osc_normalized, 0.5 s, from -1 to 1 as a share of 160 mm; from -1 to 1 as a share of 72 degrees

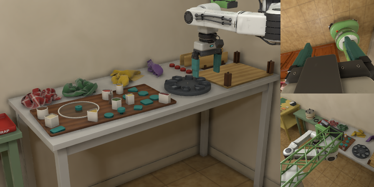R 408 274 324, 0 0 -100, 0 -100 0, 94. Base. Camera -714 1230 810, 80 -47 -37, -51 -86 -3

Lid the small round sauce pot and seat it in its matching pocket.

[0.000, 0.000, 0.000, 0.000, 0.000, 0.000, -1.00, 0.089, 0.020, 0.000]
